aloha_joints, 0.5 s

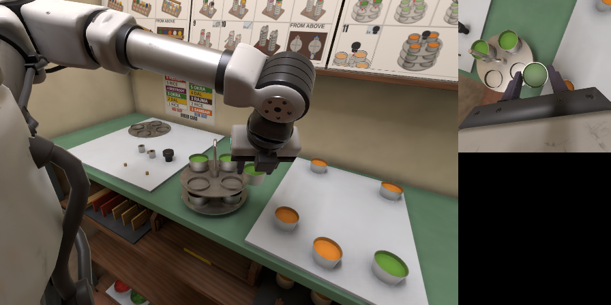R joints -64 107 84 140 105 90 -109, 645 15 120, 46 27 -85, 52 -86 1, 51. Torso joints 628. Camera 274 -114 364, 78 40 -48, 48 -88 5
[-1.117, 1.873, 1.467, 2.443, 1.829, 1.573, -1.908, 0.46, 0.628]

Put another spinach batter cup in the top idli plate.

[-1.217, 1.867, 1.493, 2.449, 1.846, 1.593, -1.957, 0.37, 0.628]
